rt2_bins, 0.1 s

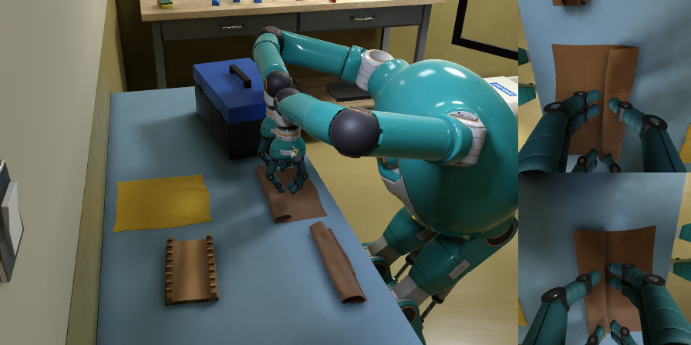R 433 -70 54, 0 0 -100, -100 1 0, 10, tips 0 -14 145, 12 13 147, -12 13 147. L 435 48 53, 0 0 -100, 100 0 0, 10, tips 0 14 146, 12 -14 147, -12 -13 147. Base. Camera 745 1181 788, -18 -84 -51, -98 21 0

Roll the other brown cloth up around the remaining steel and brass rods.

0 133 128 129 128 128 128 234 128 128 128 128 128 128 128 128 128 132 128 129 128 128 128 234 128 128 128 128 128 128 128 128 128 128 128 128
